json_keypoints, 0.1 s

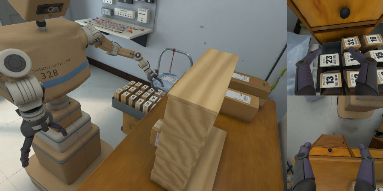R 349 -279 406, 0 0 -100, 0 100 0, 126, tips 0 -74 146, 0 74 147. L 381 630 187, 74 -2 -67, -7 -100 -4, 72, tips 0 45 146, 0 -44 146. Base. Camera 787 -456 915, -36 73 -58, 86 50 8
{"right": {"points": [349.1, -278.4, 526.3, 349.0, -351.7, 406.4, 348.9, -205.6, 406.1], "thumb": [0.0, -74.4, 146.1], "index": [0.0, 73.7, 146.7]}, "left": {"points": [291.7, 633.0, 266.8, 377.9, 584.4, 184.6, 384.1, 676.6, 188.7], "thumb": [0.0, 44.9, 146.2], "index": [0.0, -44.2, 146.3]}, "base": [0.0, 0.0, 0.000]}

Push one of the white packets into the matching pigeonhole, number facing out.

{"right": {"points": [349.0, -279.0, 526.2, 348.9, -352.1, 406.2, 348.8, -206.0, 406.2], "index": [0.0, 73.6, 146.7]}, "left": {"points": [285.3, 655.4, 261.3, 368.7, 607.8, 175.7, 370.8, 700.6, 176.5], "thumb": [0.0, 45.0, 146.2], "index": [0.0, -44.5, 146.3]}}
